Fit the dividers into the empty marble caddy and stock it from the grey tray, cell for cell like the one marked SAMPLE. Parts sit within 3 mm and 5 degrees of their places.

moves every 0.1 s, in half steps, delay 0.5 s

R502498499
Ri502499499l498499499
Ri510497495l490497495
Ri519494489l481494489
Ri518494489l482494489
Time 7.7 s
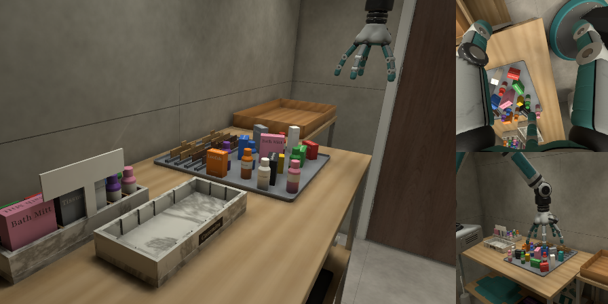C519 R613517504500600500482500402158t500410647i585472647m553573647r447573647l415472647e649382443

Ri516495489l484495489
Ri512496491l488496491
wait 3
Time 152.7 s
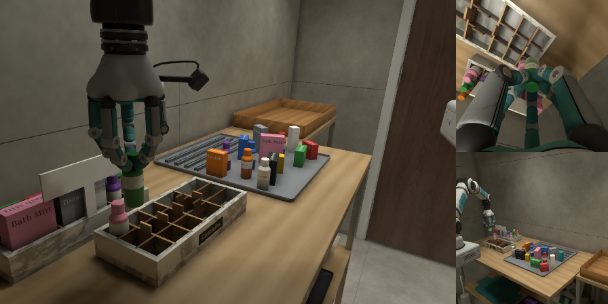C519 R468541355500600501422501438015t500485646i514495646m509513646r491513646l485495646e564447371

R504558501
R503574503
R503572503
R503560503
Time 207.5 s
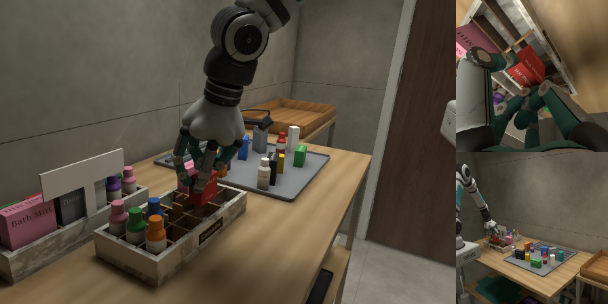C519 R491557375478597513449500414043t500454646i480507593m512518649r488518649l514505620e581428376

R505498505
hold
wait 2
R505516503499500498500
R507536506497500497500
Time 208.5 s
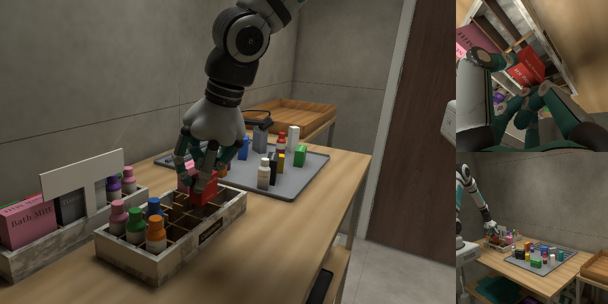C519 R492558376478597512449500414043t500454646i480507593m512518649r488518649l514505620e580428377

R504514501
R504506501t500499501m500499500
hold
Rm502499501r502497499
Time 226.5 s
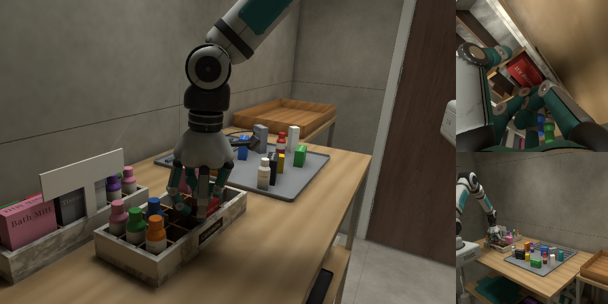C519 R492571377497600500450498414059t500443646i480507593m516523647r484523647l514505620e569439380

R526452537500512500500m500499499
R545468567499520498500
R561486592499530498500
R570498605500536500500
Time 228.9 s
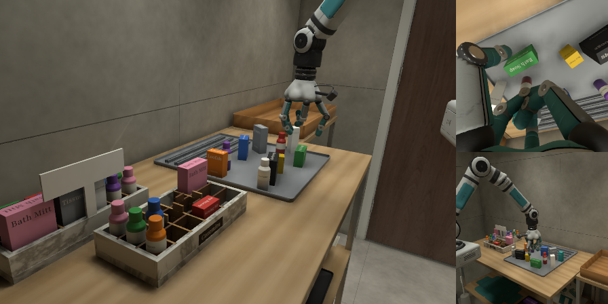C519 R559558479500600499405500530060t500443646i480507593m516523646r483523647l514505620e605424423

hold
Rt500509500
R502498499t500507501
Rt500506501
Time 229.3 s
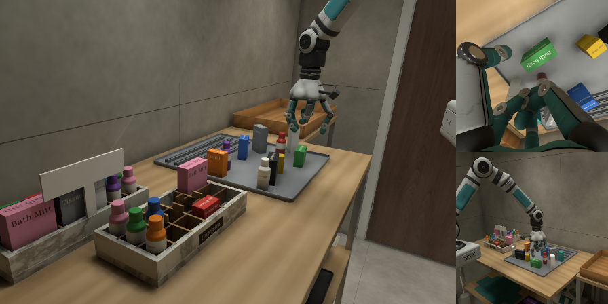C519 R562558484500600500406500535060t500443646i480507592m516523646r483523647l514505619e606425425

Rt500506501
Rt500507501
Rt500508500
Rt500508500
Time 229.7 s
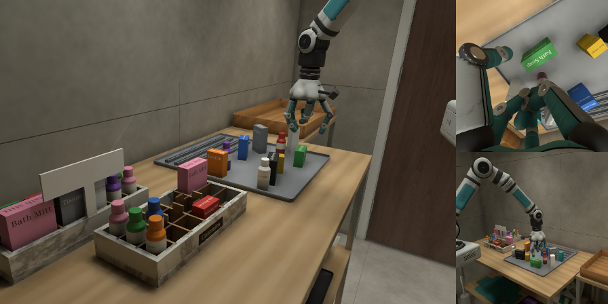C519 R562559484500600500406500535056t500449647i480507592m516523646r483523647l514505619e606425425

Rt500509499
Rt500508499
Rt500508499
hold
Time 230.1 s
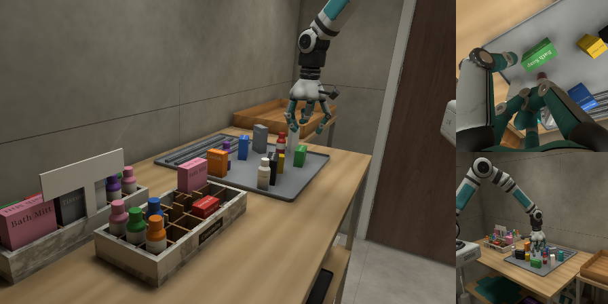C519 R562558484500600500406500535051t500456648i480507592m516523646r483523647l514505619e606425425

hold
hold
hold
hold
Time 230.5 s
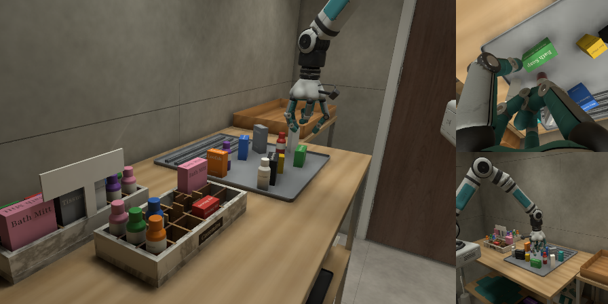C519 R562558484500600500406500535044t500467647i480507592m516523646r483523647l514505619e606425425

R500498498
R501498496
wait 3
R500518498
R500540498
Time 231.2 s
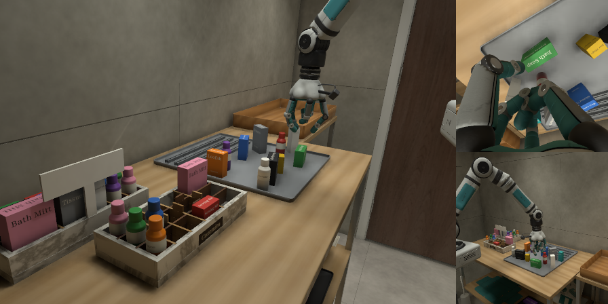C519 R562558484500600500406500535042t500470646i480507592m516523646r483523647l514505619e606425425

R499554498
R500558498
R501550496
R502534499
R502516499
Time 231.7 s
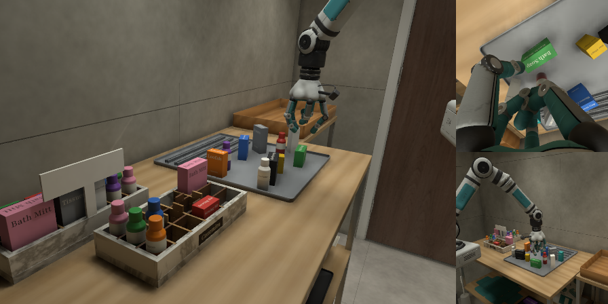C519 R562561484500600500406500535042t500470646i480507592m516523646r483523647l514505619e604427427

R502504499
hold
hold
Rt500506500m498497500r502497500
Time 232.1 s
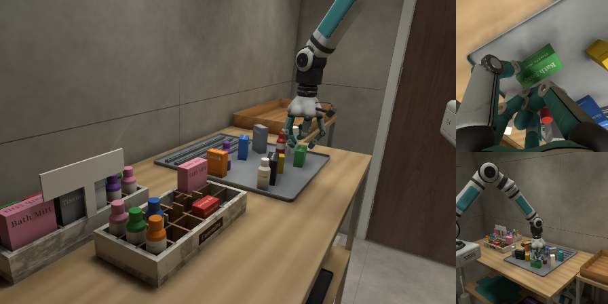C519 R562573484500600500406500535042t500470646i480507592m516523646r483523647l514505619e600432432

hold
hold
Rm498497500r502497500
Rm498497500r502497500
Rm498497500
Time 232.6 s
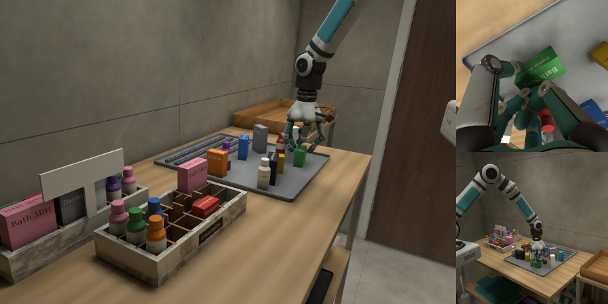C519 R562574484500600500406500535042t500470646i480507592m516522646r483523647l514505619e600432432

Rm498497500r502497500
Rm498497500r502497500
Rt500502500r502497500
Rt500503499m498497500r502497500
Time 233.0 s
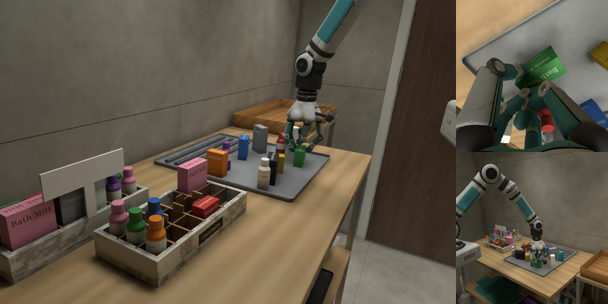C519 R562574484500600500406500535032t500475647i480507592m514519646r486520647l514505619e600432432

Rt500505498m498497500r502497500
Rt500506497m497497499r502496499
R502498499m497496498r503495498
R502486499t500507496m496494497r503494497
R500470498m497494497
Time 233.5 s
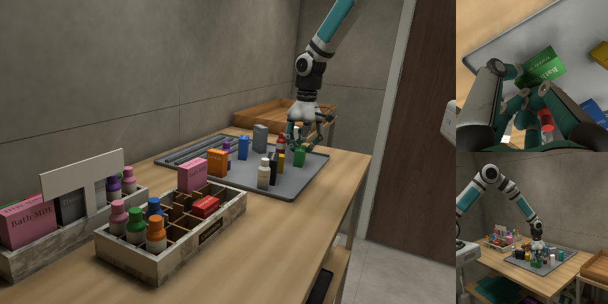C519 R562574484500600500406500535027t500475647i480507592m512516648r488517648l514505619e600432432

R500454498
R502448499
R502464500
hold
R500498498
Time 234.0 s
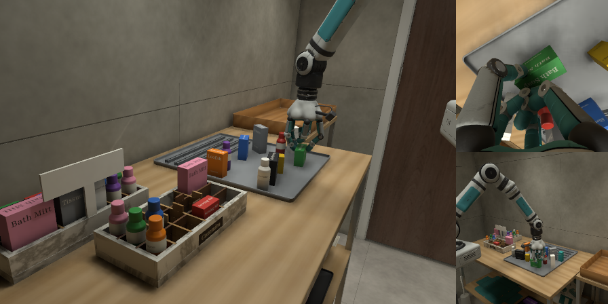C519 R562571484500600500406500535026t500476646i480507592m511516648r489516648l514505619e601431431

hold
R502492499
R499472496
R493450486
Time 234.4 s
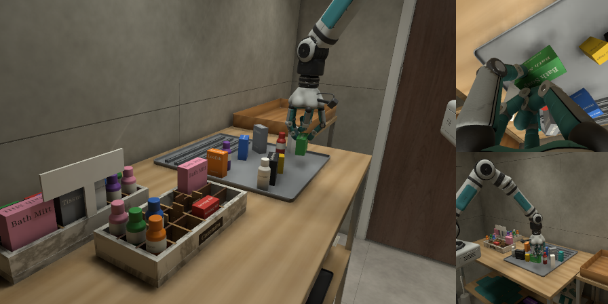C519 R562564484500600500406500535026t500476646i480507592m511516648r489516648l514505619e603427428

R477438461500502500500
R459438436500504500500
R441456415500504500500
R435476401498506500500
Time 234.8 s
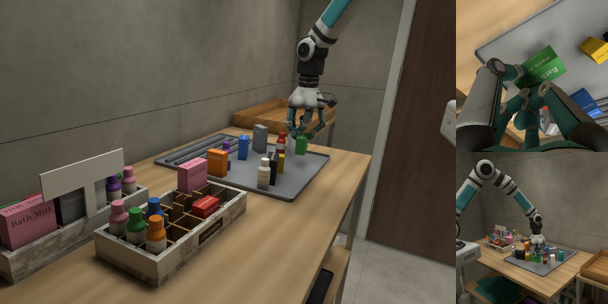C519 R562562483500600500406500535026t500476646i480507592m511516648r489516648l514505619e604426427

R432490396498506501500
R430498393500506502500
R430500393500508500500
R430498395498508500500
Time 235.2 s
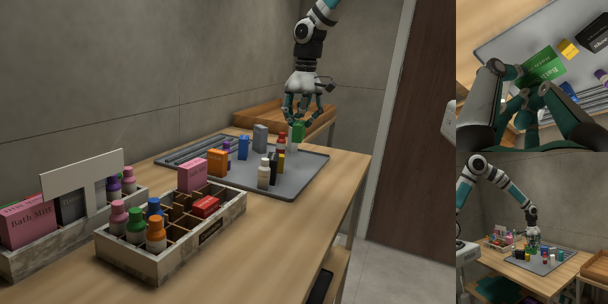C519 R553550471500600501407500537026t500476646i480507592m511516648r489516648l514505619e605420416

R429498397498506501500
R429500397500506502500
R432500396500508502500
R432500396498508501500
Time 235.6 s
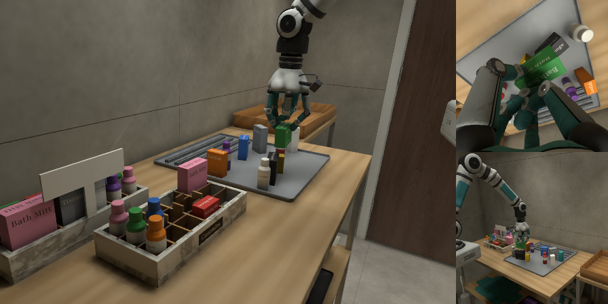C519 R537550448501600501409500542026t500476646i480507592m511516648r489516648l514505619e601418406

R435498401498506501500
R436500409498504501500
R447508423498504501500
R460518440
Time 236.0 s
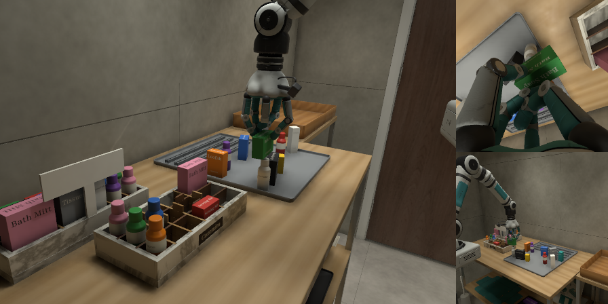C519 R522550425500600501412500547026t500476646i480507592m511516648r489516648l514505619e594420398

R476524465
R491528485
R499518496
R502504500500502500500
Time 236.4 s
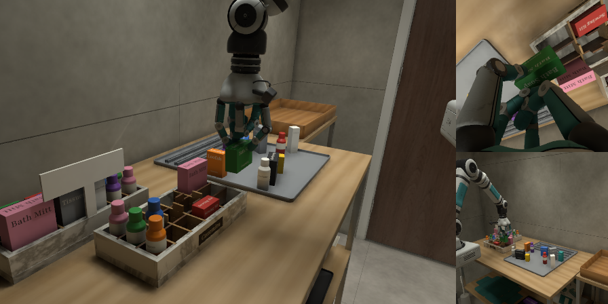C519 R508551404501600500414500550026t500476646i480507592m511516648r489516648l514505619e586424391

hold
R502498500500500502500
hold
hold
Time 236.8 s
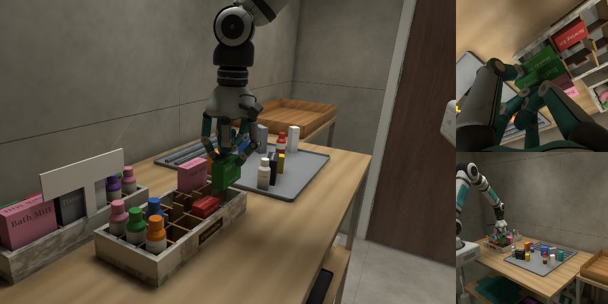C519 R504556399500600500414500550026t500476646i480507592m511516648r489516648l514505619e581427390

hold
hold
R503496503
hold
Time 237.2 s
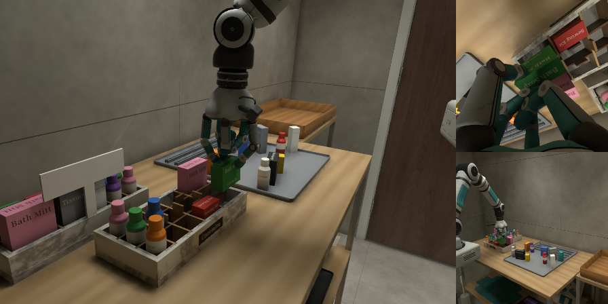C519 R504556399500600500414500551026t500476646i480507592m511516648r489516648l514505619e581427390

R503496503
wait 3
R504518501499500504500
R504540501499500506500
R504556501500500506500
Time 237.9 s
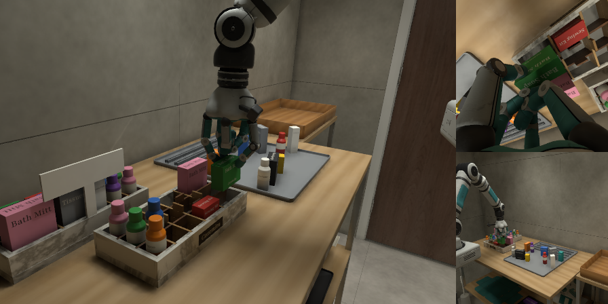C519 R504556399500600500414500551026t500476646i480507592m511516648r489516648l514505619e582427390

R502558500
R502548500
R502534500500500502500
R504516501
hold
